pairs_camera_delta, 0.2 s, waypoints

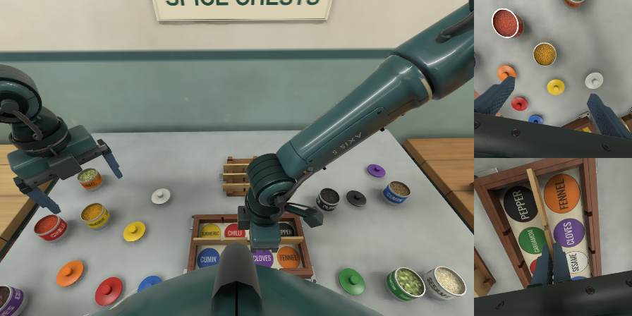R 44 177 465, -3 70 72, 2 72 -70, 4. L -301 61 432, 0 70 72, 71 -51 49, 110. Base. Head 0 46. Camera 502, 0 -70 -72

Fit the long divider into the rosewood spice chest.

R: position x=-1 y=+2 z=+5 rotation rx=-0.1 ry=+0.8 rz=-0.8 grip=-4 | L: position x=+0 y=-1 z=+0 | base forward=+0 left=+0 turn_left=+0.0
